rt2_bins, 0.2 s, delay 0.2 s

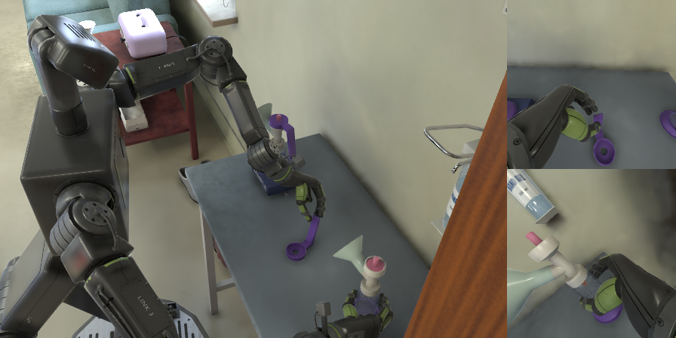R 622 -276 72, 45 85 -26, 89 -46 2, 44, tips 15 17 124, 24 76 125, 6 76 125, -10 42 56, -22 42 51. L 559 -20 93, 14 -56 -81, -84 -50 20, 20, tips 16 -29 124, 23 -64 126, 7 -65 125, -10 -40 66, -22 -39 59. Base. Camera 242 -894 1095, 13 73 -68, 98 -17 0

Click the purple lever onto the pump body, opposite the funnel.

0 129 128 125 128 128 128 177 128 128 128 128 128 128 128 128 128 128 128 128 128 128 128 128 126 125 128 128 128 202 128 128 128 128 128 128 128 128 128 128 128 128 128 128 128 128 128 128
